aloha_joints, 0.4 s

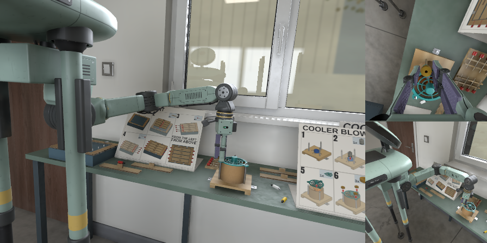R joints 8 94 80 95 85 100 149, 529 -435 854, 0 0 -100, 95 31 0, 29. Torso joints 588. Base. Camera -302 -538 1114, 94 30 -16, 32 -95 6
[0.132, 1.638, 1.396, 1.660, 1.487, 1.739, 2.592, 0.24, 0.588, 0.000, 0.000, 0.000]

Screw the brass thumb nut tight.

[0.131, 1.664, 1.422, 1.653, 1.465, 1.711, 1.658, 0.26, 0.590, 0.000, 0.000, 0.000]
